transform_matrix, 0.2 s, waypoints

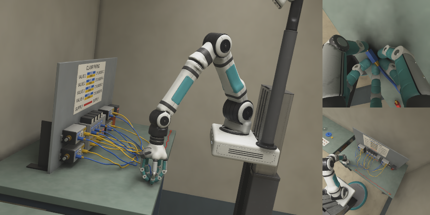R 399 312 16, -1 5 -100, 21 -98 -5, 26, tips 0 -36 145, 17 -6 147, 8 10 146, -8 11 146, -17 -6 146. Base. Camera 285 1620 565, 9 -98 -19, -98 -12 15
matrix: 0.977 0.212 -0.012 0.399 0.213 -0.976 0.049 0.312 -0.001 -0.051 -0.999 0.016; gripper: 0.026; thumb: 0.000 -0.036 0.145; index: 0.017 -0.006 0.147; middle: 0.008 0.010 0.146; ring: -0.008 0.011 0.146; little: -0.017 -0.006 0.146
base: 0.000 0.000 0.000

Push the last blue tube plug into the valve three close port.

matrix: 0.977 0.212 -0.017 0.399 0.213 -0.974 0.084 0.312 0.002 -0.086 -0.996 0.017; thumb: 0.000 -0.037 0.146; index: 0.014 -0.004 0.147; middle: 0.007 0.011 0.147; ring: -0.008 0.011 0.147; little: -0.015 -0.005 0.147
